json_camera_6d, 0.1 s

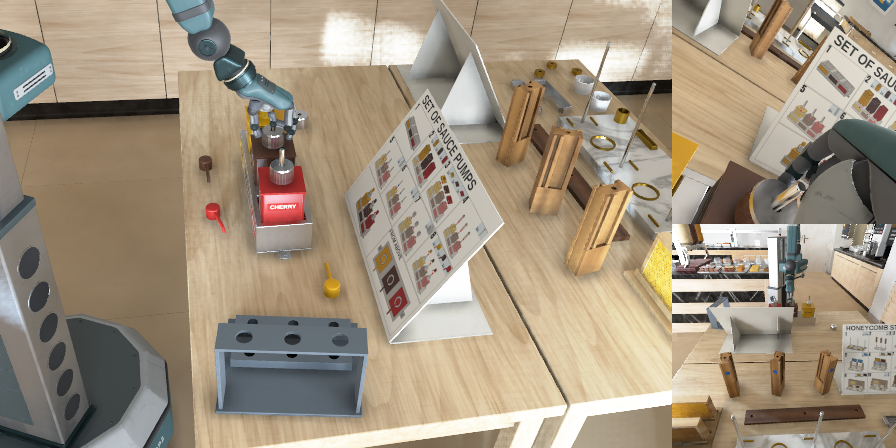R -125 -184 1384, -6 71 70, 100 9 -1, 31, tips 14 15 125, 16 77 125, 6 45 70. Base. Camera 1723, 7 -77 -64
{"arm": {"position": [-0.125, -0.184, 1.384], "rotation": [0.070, -0.698, 0.713, 0.996, 0.093, -0.007], "gripper": 0.031, "thumb": [0.014, 0.015, 0.125], "index": [0.016, 0.077, 0.125], "middle": [0.006, 0.045, 0.070]}, "base": [0.000, 0.000, 0.000]}

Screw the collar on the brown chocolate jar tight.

{"arm": {"position": [-0.125, -0.184, 1.384], "rotation": [0.071, -0.697, 0.714, 0.995, 0.095, -0.007], "gripper": 0.025, "thumb": [-0.004, 0.021, 0.125], "index": [0.033, 0.072, 0.126], "middle": [0.006, 0.045, 0.070]}, "base": [0.000, 0.000, 0.001]}
